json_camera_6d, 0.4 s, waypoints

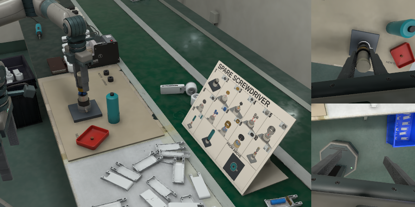R -388 145 961, -1 83 56, 19 55 -81, 128. L -298 -70 1460, -1 83 56, 67 42 -61, 39. Base. Camera 897, 0 -83 -56
{"right": {"position": [-0.388, 0.145, 0.961], "rotation": [0.982, -0.101, 0.160, 0.189, 0.551, -0.813], "gripper": 0.128}, "left": {"position": [-0.298, -0.070, 1.460], "rotation": [0.741, -0.372, 0.558, 0.671, 0.417, -0.613], "gripper": 0.039}, "base": [0.000, 0.000, 0.000]}

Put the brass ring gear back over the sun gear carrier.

{"right": {"position": [-0.388, 0.145, 0.961], "rotation": [0.982, -0.101, 0.160, 0.189, 0.550, -0.814], "gripper": 0.128}, "left": {"position": [-0.300, -0.066, 1.458], "rotation": [0.741, -0.372, 0.558, 0.671, 0.417, -0.613], "gripper": 0.028}, "base": [0.000, 0.000, 0.000]}
